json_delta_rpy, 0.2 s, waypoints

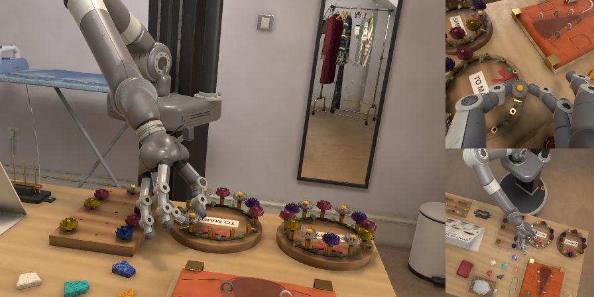R 462 456 69, 10 66 -74, 99 -13 2, 29, tips 0 -27 176, 30 95 176, 0 25 178, -30 95 176. Camera 1175 916 453, -84 -47 -28, -50 86 8

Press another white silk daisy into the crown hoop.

{"arm": {"position": {"x": -0.5, "y": -0.4, "z": 0.9}, "rotation": {"roll": 0.1, "pitch": 0.1, "yaw": 0.0}, "grip": 0.21, "thumb": {"thumb_x": 0.0, "thumb_y": -2.5, "thumb_z": 0.0}, "index": {"index_x": 0.0, "index_y": 0.5, "index_z": 0.0}, "middle": {"middle_x": 0.0, "middle_y": 1.6, "middle_z": 0.0}, "ring": {"ring_x": 0.0, "ring_y": 0.1, "ring_z": -0.1}}}
